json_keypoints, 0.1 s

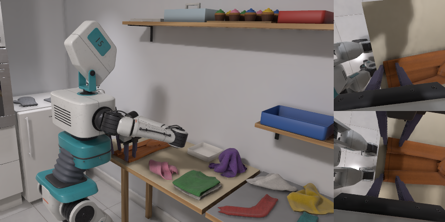R 290 -60 808, 10 18 -98, 99 -1 10, 44. L 285 73 806, 11 -10 -99, 99 1 11, 43. Base. Camera -621 -1211 1514, 69 67 -28, 70 -71 4
{"right": {"points": [277.5, -80.9, 925.2, 258.0, -59.6, 804.5, 321.3, -60.1, 810.9]}, "left": {"points": [272.6, 84.6, 925.0, 316.8, 73.1, 809.6, 253.7, 72.5, 802.9]}, "base": [0.0, 0.0, 0.000]}

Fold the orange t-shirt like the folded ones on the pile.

{"right": {"points": [277.4, -79.8, 916.3, 258.0, -58.5, 795.5, 321.3, -59.0, 802.0]}, "left": {"points": [272.3, 84.6, 917.0, 316.5, 73.0, 801.6, 253.4, 72.4, 794.9]}, "base": [-0.1, 0.0, 0.000]}
